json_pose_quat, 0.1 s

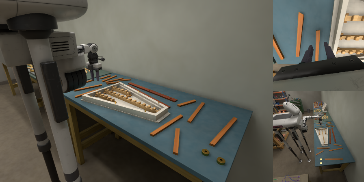R 589 366 101, 0 0 -100, 24 -97 0, 38. Base. Camera -29 -609 468, 68 62 -39, 67 -74 -1
{"arm": {"position": [0.589, 0.366, 0.101], "rotation": [0.001, -0.992, -0.122, -0.001], "gripper": 0.038}, "base": [0.000, 0.000, 0.000]}

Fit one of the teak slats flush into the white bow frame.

{"arm": {"position": [0.604, 0.410, 0.099], "rotation": [0.000, -1.000, 0.030, -0.001]}}
